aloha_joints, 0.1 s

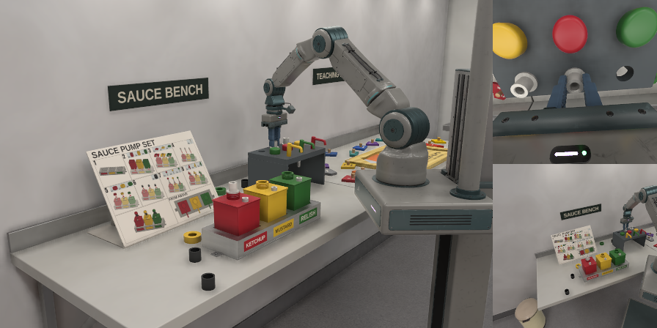R joints 48 44 -9 81 7 55 -17, 419 -479 175, 0 0 -100, 65 76 0, 23. Torso joints 568. Base. Camera 508 1374 564, 1 -97 -25, -100 -1 -1
[0.833, 0.769, -0.148, 1.415, 0.122, 0.967, -0.300, 0.21, 0.568, 0.000, 0.000, 0.000]

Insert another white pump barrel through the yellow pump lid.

[0.833, 0.768, -0.149, 1.414, 0.122, 0.969, -0.300, 0.15, 0.569, 0.000, 0.000, 0.000]
